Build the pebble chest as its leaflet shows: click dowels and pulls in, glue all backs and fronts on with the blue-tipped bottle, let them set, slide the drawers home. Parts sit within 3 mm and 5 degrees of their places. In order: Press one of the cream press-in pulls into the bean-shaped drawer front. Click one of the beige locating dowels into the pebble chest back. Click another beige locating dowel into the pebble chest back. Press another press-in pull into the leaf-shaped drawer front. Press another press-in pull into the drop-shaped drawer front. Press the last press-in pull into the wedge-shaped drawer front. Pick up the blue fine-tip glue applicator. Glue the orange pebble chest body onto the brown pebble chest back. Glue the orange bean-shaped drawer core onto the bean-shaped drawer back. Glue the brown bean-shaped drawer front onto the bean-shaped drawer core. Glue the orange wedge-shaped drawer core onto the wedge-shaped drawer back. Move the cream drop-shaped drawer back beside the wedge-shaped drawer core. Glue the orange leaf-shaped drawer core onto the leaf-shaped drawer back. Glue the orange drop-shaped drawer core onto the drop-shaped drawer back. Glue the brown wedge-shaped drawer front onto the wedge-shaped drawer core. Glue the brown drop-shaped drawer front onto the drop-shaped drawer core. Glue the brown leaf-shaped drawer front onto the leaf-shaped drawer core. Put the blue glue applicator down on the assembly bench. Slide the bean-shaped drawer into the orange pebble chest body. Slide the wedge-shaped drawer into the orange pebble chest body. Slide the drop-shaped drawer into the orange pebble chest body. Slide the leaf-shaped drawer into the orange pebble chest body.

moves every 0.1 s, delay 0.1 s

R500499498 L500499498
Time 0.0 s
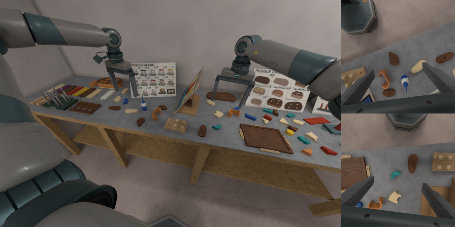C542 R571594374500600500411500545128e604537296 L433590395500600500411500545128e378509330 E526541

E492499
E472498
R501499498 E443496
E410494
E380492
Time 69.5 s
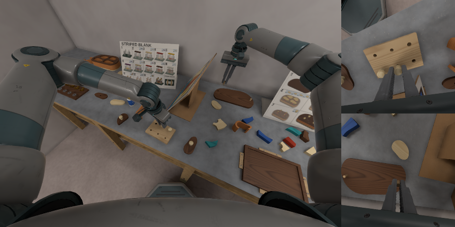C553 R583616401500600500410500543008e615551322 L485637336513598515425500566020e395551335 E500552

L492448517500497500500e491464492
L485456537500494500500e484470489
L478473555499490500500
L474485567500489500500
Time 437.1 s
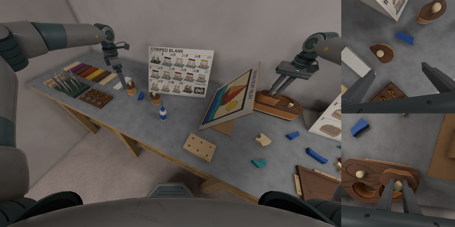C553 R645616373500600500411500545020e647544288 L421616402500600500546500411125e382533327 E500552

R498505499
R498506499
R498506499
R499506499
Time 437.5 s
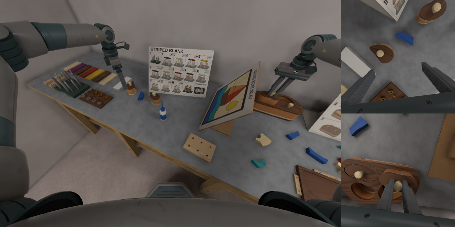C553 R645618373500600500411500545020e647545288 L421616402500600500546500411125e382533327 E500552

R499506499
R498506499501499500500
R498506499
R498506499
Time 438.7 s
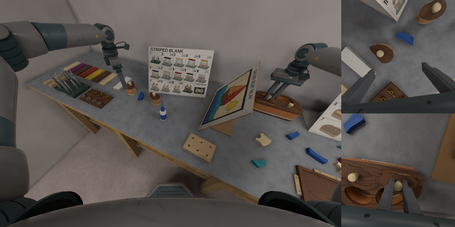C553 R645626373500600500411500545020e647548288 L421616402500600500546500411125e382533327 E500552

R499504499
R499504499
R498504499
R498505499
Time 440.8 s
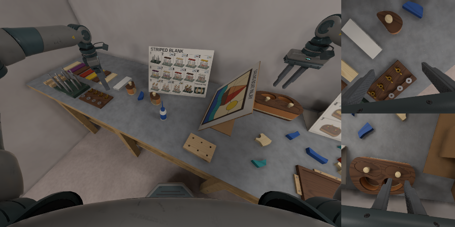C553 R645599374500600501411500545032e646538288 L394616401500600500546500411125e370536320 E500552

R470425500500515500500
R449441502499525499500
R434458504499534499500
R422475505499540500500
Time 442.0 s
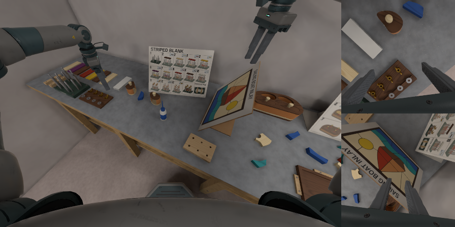C553 R586569379501600499496501600036e626517306 L395616401500600500546500411125e370536319 E500552

R414499505501545500500e448484531
R414499505501545500500e444484530
R414499505501545501500e441485529
R415499506501544501500e437487528
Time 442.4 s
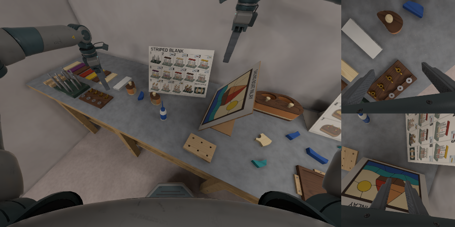C553 R555569382501600499549500587036e606509317 L395616401500600500546500411125e370536319 E500552

R415501506500544501500e434489526
R416506506500544501500e431492524
R417514505501543501500
R420525505501542500500
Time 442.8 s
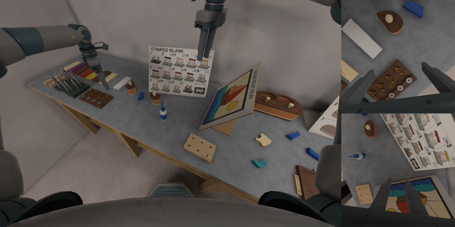C553 R528570385500600499584500554036e585506325 L395616401500600500546500411125e371536319 E500552

R425535505501540500500
R430545505501537501500
R435552504501534501500
R440558504501532501500
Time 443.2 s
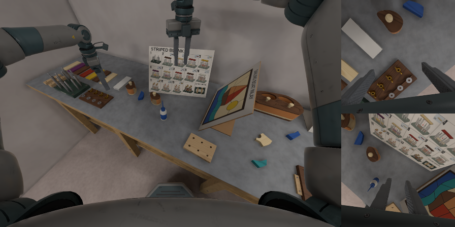C553 R507579387500600499598500518036e570508330 L395616401500600500546500411125e371536319 E500552

R442560504501531500500
R444560504501530500500
R446558503501528500500
R452552502501525501500
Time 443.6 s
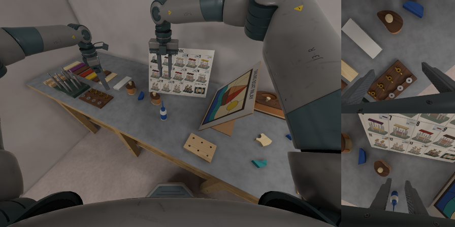C553 R487598389500600499599499484036e552517335 L395616401500600500546500411125e371536319 E500552

R460544502501521501500
R471533501501516501500
R480522501501511500500
R489512500501507500500
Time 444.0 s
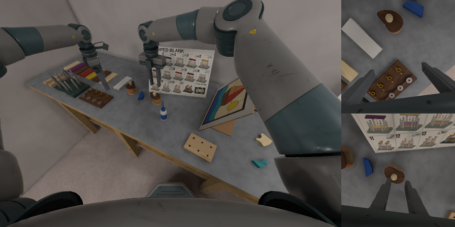C553 R473613390500600499591500460036e538528336 L395616401500600500546500411125e371536319 E500552

hold
hold
hold
hold
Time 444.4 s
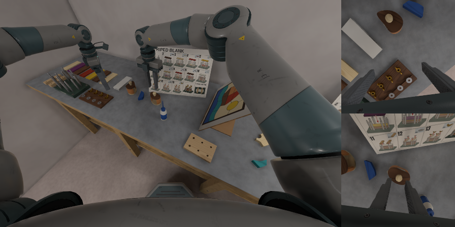C553 R470616390500600500589500454036e535530337 L395616401500600500546500411125e371536319 E500552

hold
R502499498
R503500498 L502498499
R504500498 L503498499
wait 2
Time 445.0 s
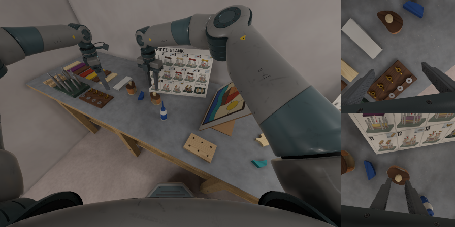C553 R471617390500600500589500454036e535530337 L395616401500600500546500411125e371536319 E500552

hold
hold
R501510498
R501522498
R501533498
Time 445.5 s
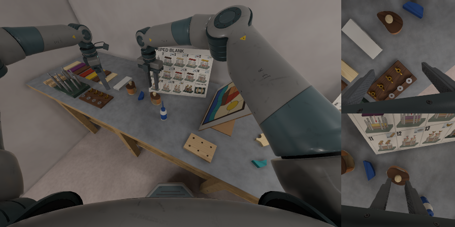C553 R471618390500600500589500454036e536530337 L395616401500600500546500411125e371535319 E500552

R501536499
R501532499e492521502
R501526499
R501516498
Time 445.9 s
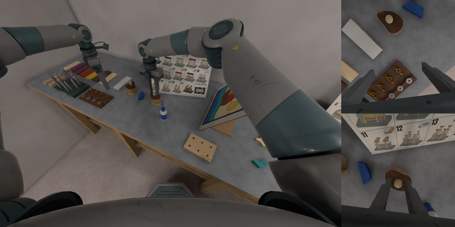C553 R471630390500600500589500454036e534538338 L395616401500600500546500411125e371536319 E500552

hold
hold
hold
hold
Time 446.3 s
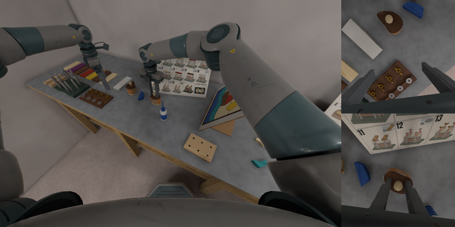C553 R471633390500600500589500454036e534539338 L395616401500600500546500411125e371536319 E500552

R502499499500500500464
hold
hold
hold
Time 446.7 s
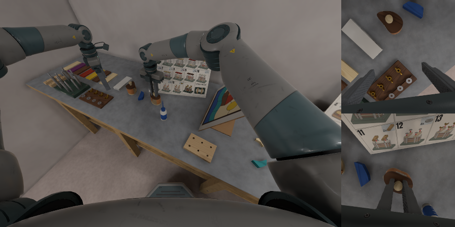C553 R471633390500600500589500454020e534539338 L395616401500600500546500411125e371536319 E500552

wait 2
R501495499
R501491499
hold
L501498498
R501497498
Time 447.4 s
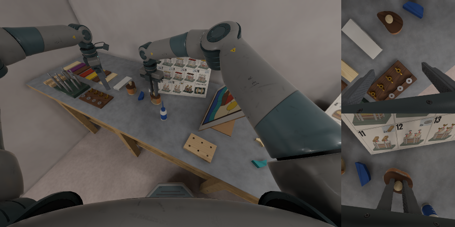C553 R471631390500600500589500454020e534538338 L395616401500600500546500411125e371536319 E500552

hold
hold
R501488498 L505499501500492500460
R503477498500497500500 L509499503500483500460
R510463499500488501500 L514499506500471500460e517499513
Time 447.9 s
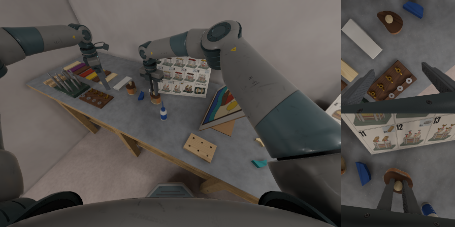C553 R471630390500600500589500454020e534537338 L396616401500600500547500412113e371536319 E500552

R519456500500477501500 L518498508500461500460e521497515
R528457501500466501500 L521498511500454500460
R533463501500459500500 L524498512500450500484
R535470501500457500500 L524499512500448500500
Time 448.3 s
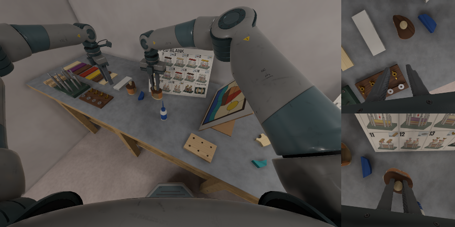C553 R475618391500600500596500472020e540530337 L400616404500600500576500435043e376534322 E500552

R534474501500457500500 L524499513500447500500
R530478500500462500500 L524499513500447500500
R525482500500468500500 L524499512501448500500
R519486500500476500500 L524499512501448500500
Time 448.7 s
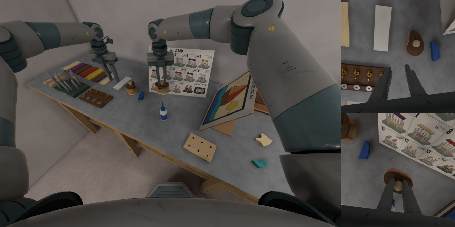C553 R486609391499600500597501523020e553525337 L408616409500600499600499494036e385534328 E500552

R514490499500483500500 L524499512501448500500
R508493499 L523499513500447500500e533501516
L524499512500447500500
L523498512500448501500
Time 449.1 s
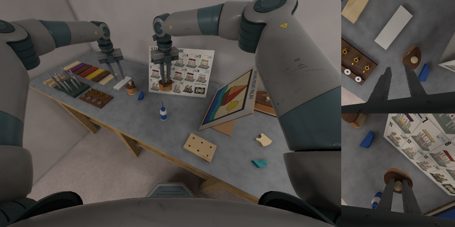C553 R490606391499600500592501540020e556525337 L415616412501600500590499543036e391534331 E500552

L523498512500450501500
L521498510500455500500
L518499508500461500500
L514499506501470500500
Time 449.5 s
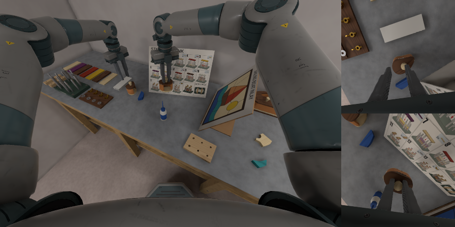C553 R490606391500600500591500541020e556525337 L422617417500600500554500584036e400533335 E500552

L510499504501478500500
L506498502501487500500
L504498500
hold
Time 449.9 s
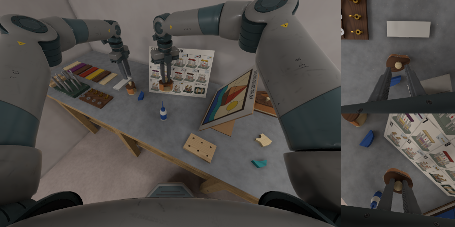C553 R490606391500600500591500541020e556525337 L425617419500600500528499596036e404534336 E500552

hold
hold
L501511498
L501523497499500501500
L501534497
